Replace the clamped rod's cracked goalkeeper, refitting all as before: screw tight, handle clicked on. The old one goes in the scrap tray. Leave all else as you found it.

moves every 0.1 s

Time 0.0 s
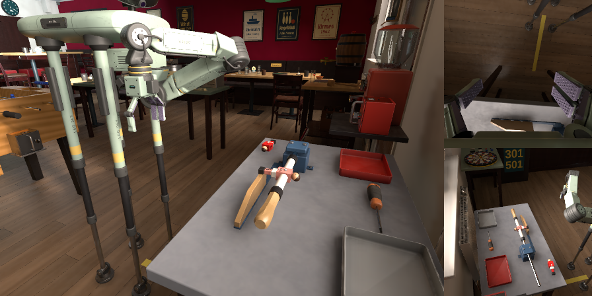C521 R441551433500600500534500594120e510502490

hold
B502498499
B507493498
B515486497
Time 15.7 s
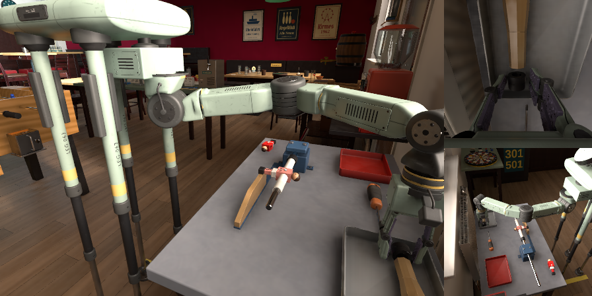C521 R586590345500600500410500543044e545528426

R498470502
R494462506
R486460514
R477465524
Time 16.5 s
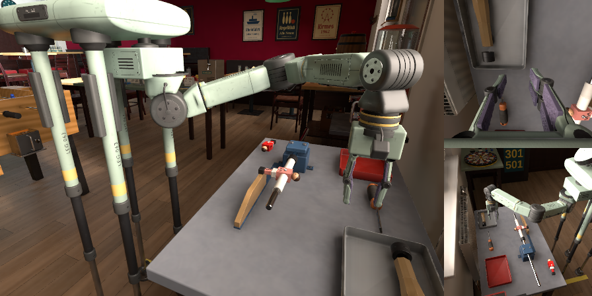C521 R569569362501600500410501543044e543513449

R461500540
R461500539
R462499539
R462500539
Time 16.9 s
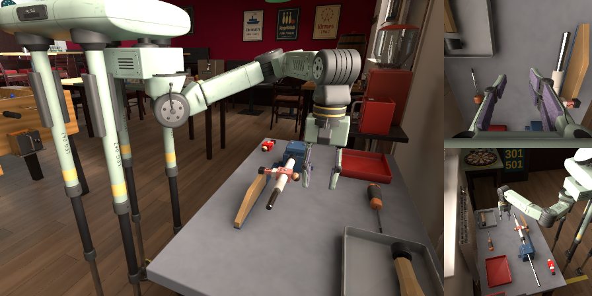C521 R552568379501600500410501543044e539511468

R464500537
R467500533
R475500525
R483500517
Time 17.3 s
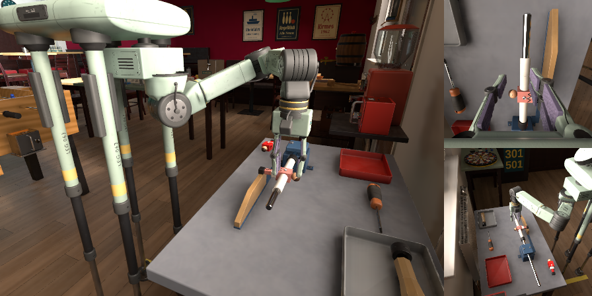C521 R539568393501600500410501543044e533509483

R492500508
hold
hold
hold
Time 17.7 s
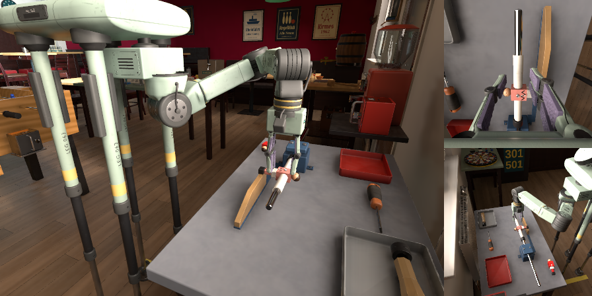C521 R537568395500600500410500543044e532509485

R500506500
R500512500
R500519500500501500500
R500522500
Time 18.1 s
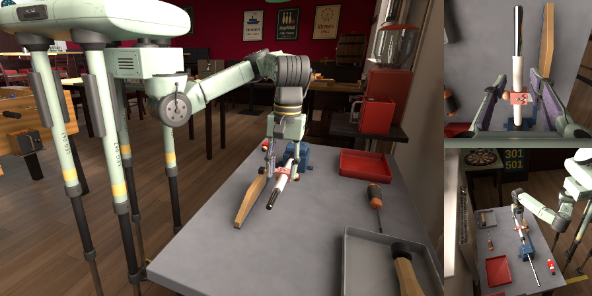C521 R537572395500600500410500543044e533511485

R499519500
R499514500500500500460e503509502
R500509500500500500460e503509501
R500505500500500500460e501503500
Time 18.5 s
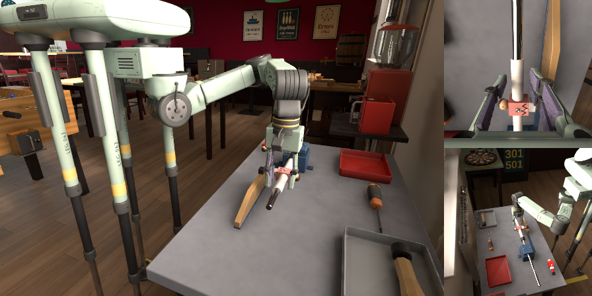C521 R536579395500600500410499544040e534515485

R500502500500500500460
hold
hold
hold
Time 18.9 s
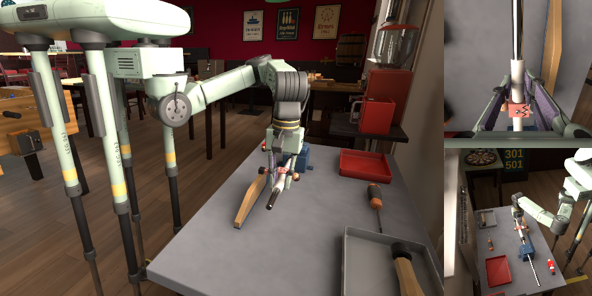C521 R536580395500600500410499544022e534515485

hold
hold
R497500493
R492500484
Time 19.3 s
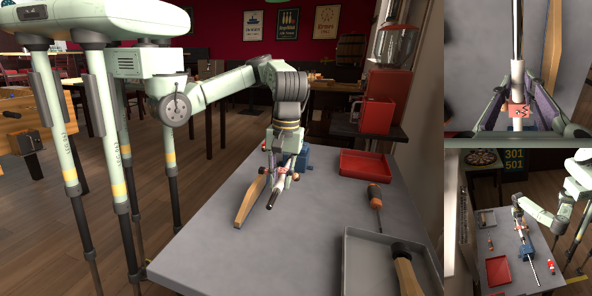C521 R536580394499600500410499544021e534515484

R487500473
R483500465
R481500461
R480500460
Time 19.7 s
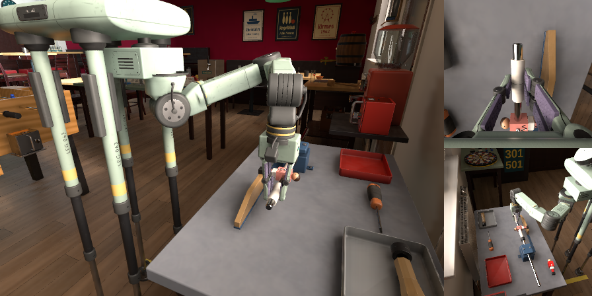C521 R530580380500600501410499544021e540513469

R480499459
R480499459
R481500461499500500500
R482500462
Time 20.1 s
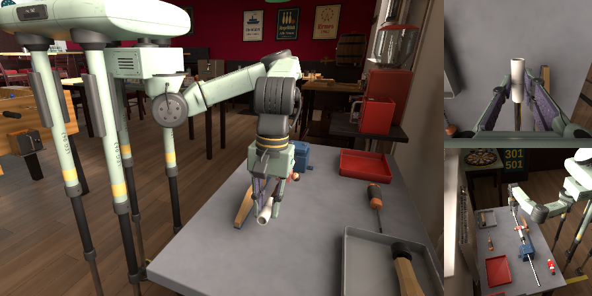C521 R522580363500600501410500544021e543511450

R492499466
R506499469
R525499471
R539500472
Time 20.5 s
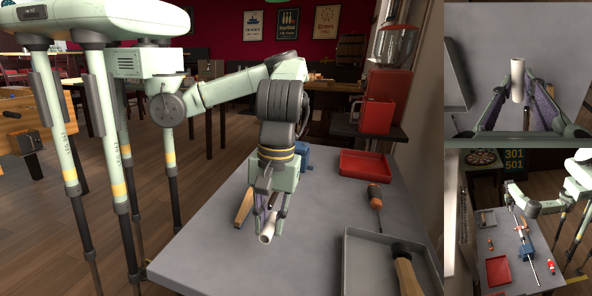C521 R523579350500600501410500543021e543512437

R547500472
R550500472
R549500473
R549501474
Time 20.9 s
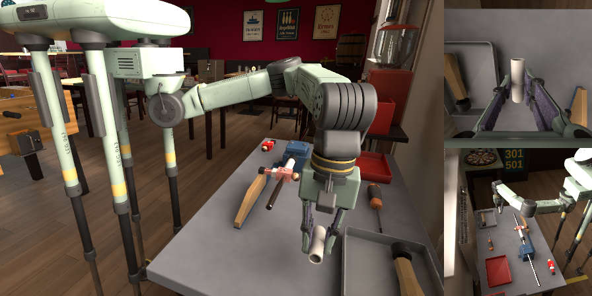C521 R543579338499600501410499543021e543517428

R547506475
R542513478
R528521485
R514526493
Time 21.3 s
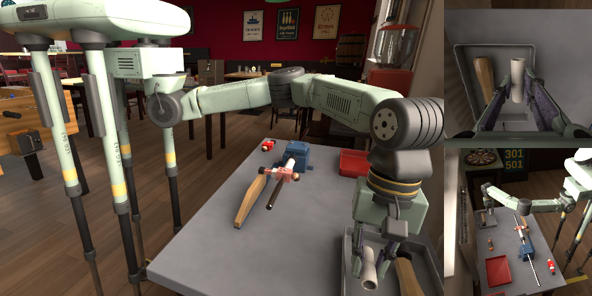C521 R560584329499600501410499543021e542522417

R505523498
R502516500
hold
R500502500500500500514
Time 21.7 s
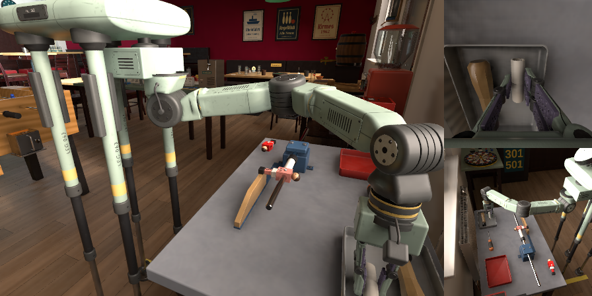C521 R561592328500600500410500543021e542526416

hold
hold
hold
hold
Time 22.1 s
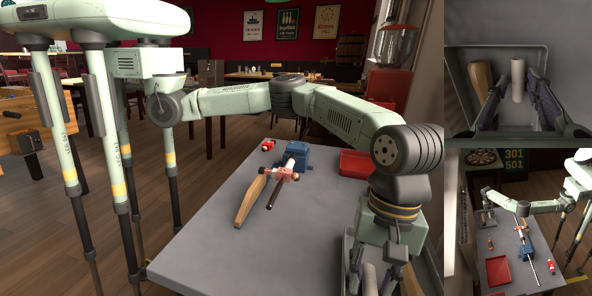C521 R561592328500600500410500543036e542526416

hold
hold
hold
hold
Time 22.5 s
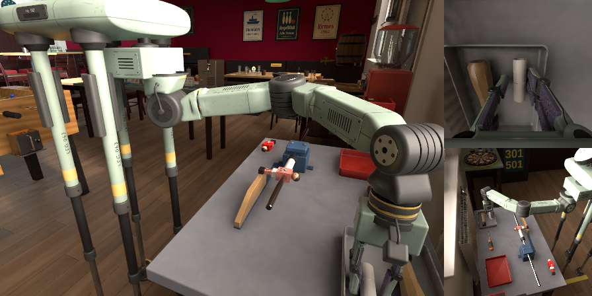C521 R561592328500600500410500543036e542526416

hold
R500492500
R501484501500498500500
R503476505500493500500
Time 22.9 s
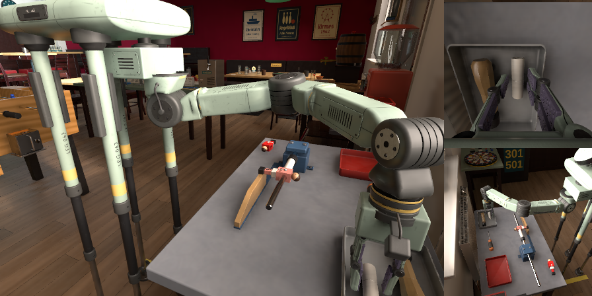C521 R561589328500600500409500542036e542524416

R507474512500485500517
R514479523500472500500
R519488532500460500500
R523495537500453500500
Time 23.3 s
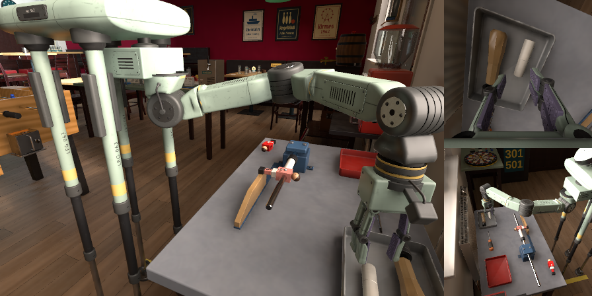C521 R567580337500600500400500505049e543519424

R524499539500450501500
R524501540500449501500
R524501539500449500500
R524501539500449500500
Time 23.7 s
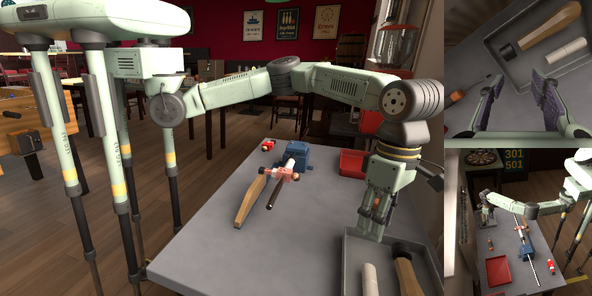C521 R577580353500600500423500437053e544516438

R524501539500449500500
R525501539501449500500
R524501539501450500500
R524501540500450500500
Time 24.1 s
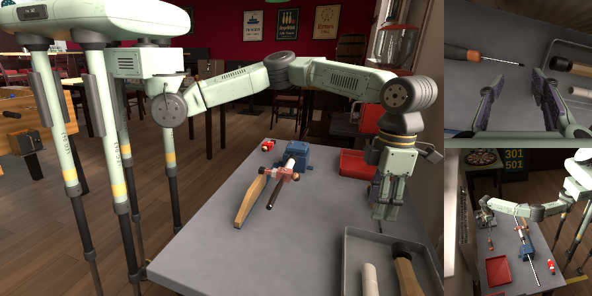C521 R587580370500600500486500401053e543512449

R524501540500449500500
R524501539500449500500
R524501538500450500500
R523501537500453500500
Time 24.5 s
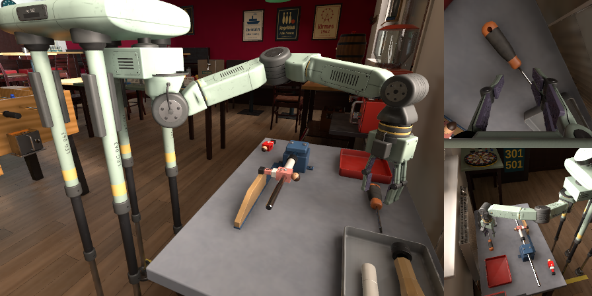C521 R597581387500600500557500418053e541510457

R520500533500457500500
R515500524500468500500
R510501516501479500500
R505501508501489500500
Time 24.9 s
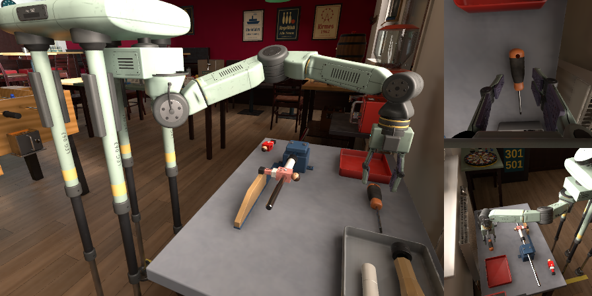C521 R604581398500600500589500455053e540509461

hold
hold
hold
R500505500
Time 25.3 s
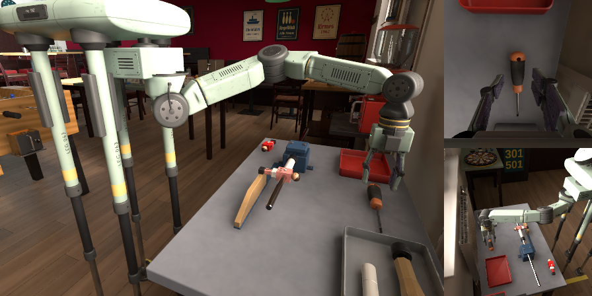C521 R605581399500600500591500458053e540509461

R500511500
R499519501
R499522501499500500500
R500520502
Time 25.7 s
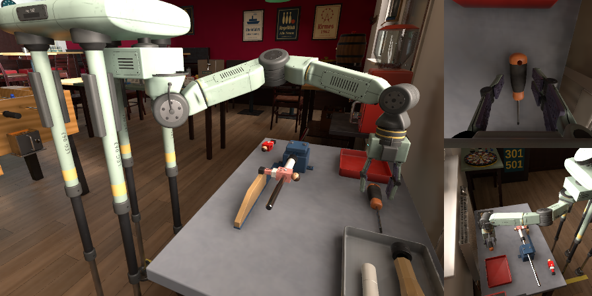C521 R604589399500600500591500458053e541512462

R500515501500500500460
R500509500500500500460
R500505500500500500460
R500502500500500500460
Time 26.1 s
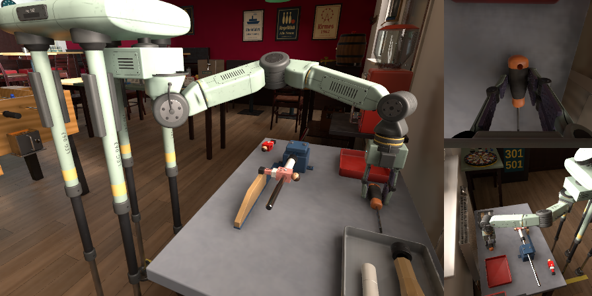C521 R605593399500600500591500458034e542514462

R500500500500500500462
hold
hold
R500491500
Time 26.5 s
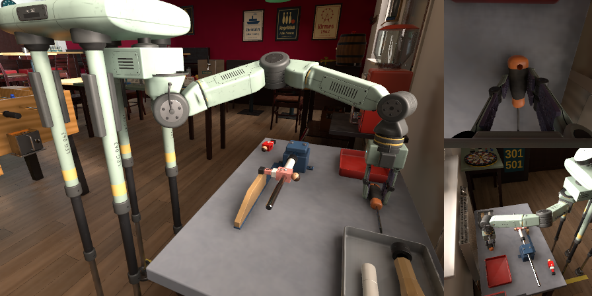C521 R605593399500600500591500458032e542514462

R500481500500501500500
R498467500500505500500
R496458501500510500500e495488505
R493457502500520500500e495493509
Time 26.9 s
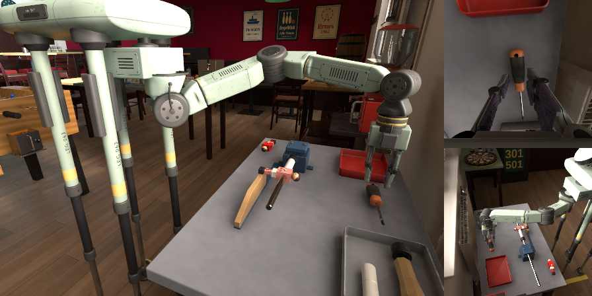C521 R603578399500600500585500448033e540509463

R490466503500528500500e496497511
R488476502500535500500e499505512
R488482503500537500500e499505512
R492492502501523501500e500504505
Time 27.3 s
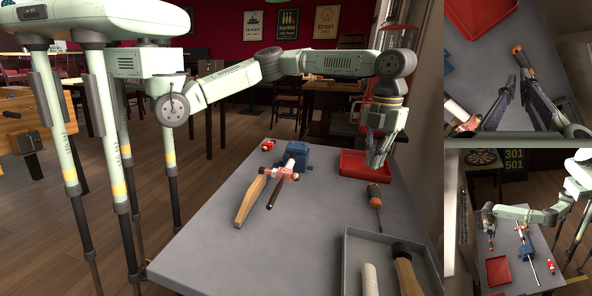C521 R599568401501600499551499414003e539510468

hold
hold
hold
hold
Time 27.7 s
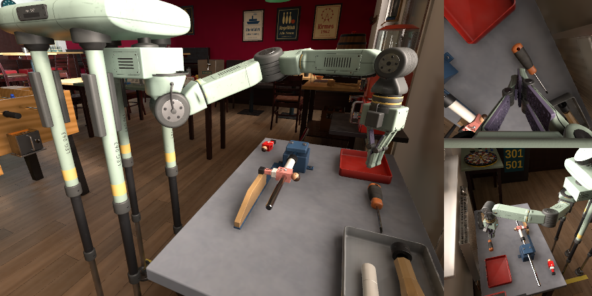C521 R598568400500600500549500413000e539510468

R503506500500492500540
R507513499500482500540
R512523498500470500540
R515527498500463500540
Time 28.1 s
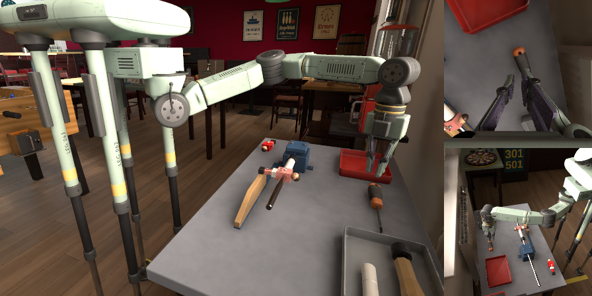C521 R602575400499600500574501433017e540512466

R513525499500466499540
R509517499500477499500
R505509500500487499500
hold
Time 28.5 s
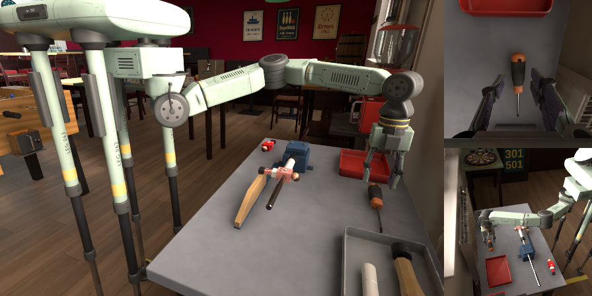C521 R605581400500600500591500458053e542515464

hold
hold
R500505499
R500511499
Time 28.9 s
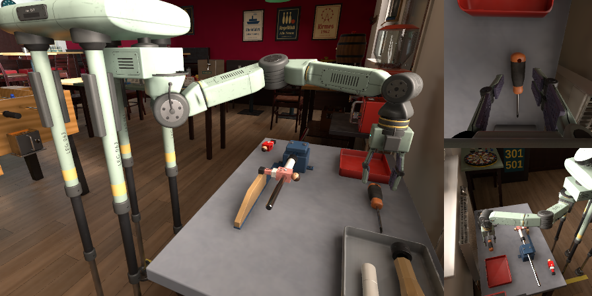C521 R605582399500600500591500458053e542515464

R500519499499501501500
R500522500
R500521500
R500514500500501500460
